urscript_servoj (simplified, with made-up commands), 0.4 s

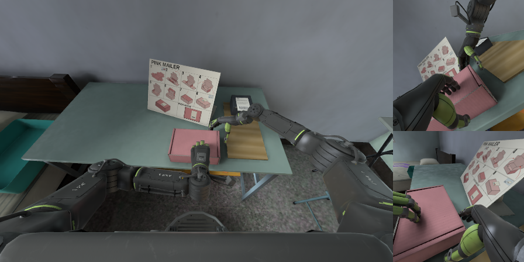R joints 56 34 -72 64 111 -53 -26, 519 -107 842, -38 37 -85, 71 70 -1, 90, tips 15 -6 125, 21 100 126, 4 99 125, -12 99 122, -28 99 105. L joints 42 15 -95 112 -20 -94 90, 395 -34 852, 40 -1 -92, -92 7 -40, 65, tips 15 -7 124, 21 -86 125, 4 -88 125, -13 -86 122, -28 -88 109. Torso joints 472. Base. Head 0 53. Camera 98 -1 1432, 61 0 -80, 0 -100 0
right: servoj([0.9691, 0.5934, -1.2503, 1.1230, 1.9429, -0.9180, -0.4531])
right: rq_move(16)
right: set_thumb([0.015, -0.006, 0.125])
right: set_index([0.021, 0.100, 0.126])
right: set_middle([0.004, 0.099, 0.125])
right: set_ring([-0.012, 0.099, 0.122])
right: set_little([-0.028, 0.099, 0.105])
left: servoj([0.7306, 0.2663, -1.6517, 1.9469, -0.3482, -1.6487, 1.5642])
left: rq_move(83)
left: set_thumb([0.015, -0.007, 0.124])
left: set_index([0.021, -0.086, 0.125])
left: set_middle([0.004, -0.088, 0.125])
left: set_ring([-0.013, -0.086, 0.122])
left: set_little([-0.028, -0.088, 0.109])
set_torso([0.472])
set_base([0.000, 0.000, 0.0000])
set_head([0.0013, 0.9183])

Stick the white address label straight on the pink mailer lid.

right: servoj([1.0939, 0.7633, -1.3995, 1.4516, 1.5662, -0.7277, 0.0201])
right: rq_move(32)
right: set_thumb([0.015, -0.002, 0.125])
right: set_index([0.021, 0.097, 0.126])
right: set_middle([0.004, 0.096, 0.125])
right: set_ring([-0.012, 0.096, 0.122])
right: set_little([-0.028, 0.097, 0.106])
left: servoj([0.9085, 0.4474, -1.4968, 2.0619, 0.1244, -1.4874, 1.2944])
left: rq_move(126)
left: set_thumb([0.015, -0.016, 0.124])
left: set_index([0.021, -0.079, 0.125])
left: set_middle([0.004, -0.080, 0.125])
left: set_ring([-0.013, -0.079, 0.122])
left: set_little([-0.028, -0.081, 0.109])
set_torso([0.473])
set_base([0.000, 0.000, -0.0002])
